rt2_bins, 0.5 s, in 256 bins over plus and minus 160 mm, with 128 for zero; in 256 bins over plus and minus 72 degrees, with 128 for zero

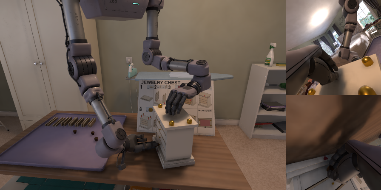R 304 -53 866, 55 84 0, -64 42 -64, 10, tips 14 32 124, 21 58 125, 5 56 125, -12 43 56, -28 40 50. L 346 1 1029, -3 -58 -81, 5 81 -58, 1, tips 15 -40 123, 21 -56 125, 5 -56 125, -12 -56 122, -30 -58 110. Base. Camera 716 -491 1329, -69 63 -35, 68 73 -2

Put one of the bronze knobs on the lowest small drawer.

0 130 130 128 128 128 128 255 129 131 127 128 126 127 128 127 128 128 128 128 128 128 128 128 128 128 128 128 128 162 128 128 128 128 128 128 128 128 128 128 128 128 128 128 128 128 128 128
